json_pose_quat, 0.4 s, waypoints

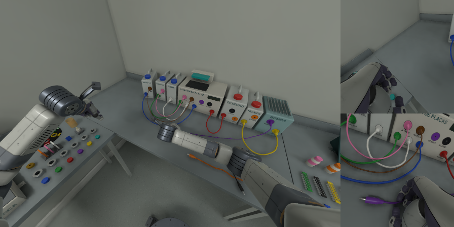R 568 6 -2, 18 23 -96, 78 -62 0, 5, tips 17 32 106, 18 62 108, 6 43 74, -10 40 66, -22 39 60. L 530 340 196, 20 -21 -96, -74 -67 0, 13, tips 17 -27 106, 17 -67 107, 7 -43 74, -10 -40 66, -21 -39 59. Base. Head 0 43. Camera 132 0 581, 73 0 -68, 0 -100 0
{"right": {"position": [0.568, 0.006, -0.002], "rotation": [0.063, -0.890, -0.431, -0.133], "gripper": 0.005, "thumb": [0.017, 0.032, 0.106], "index": [0.018, 0.062, 0.108], "middle": [0.006, 0.043, 0.074], "ring": [-0.010, 0.040, 0.066], "little": [-0.022, 0.039, 0.060]}, "left": {"position": [0.530, 0.340, 0.196], "rotation": [0.058, 0.904, -0.401, 0.134], "gripper": 0.013, "thumb": [0.017, -0.027, 0.106], "index": [0.017, -0.067, 0.107], "middle": [0.007, -0.043, 0.074], "ring": [-0.010, -0.040, 0.066], "little": [-0.021, -0.039, 0.059]}, "base": [0.000, 0.000, 0.000], "head": [0.000, 0.750]}

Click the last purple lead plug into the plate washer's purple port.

{"right": {"position": [0.577, 0.021, 0.035], "rotation": [0.071, -0.865, -0.480, -0.130], "thumb": [0.018, 0.032, 0.106], "little": [-0.021, 0.039, 0.060]}, "left": {"middle": [0.007, -0.044, 0.073]}}
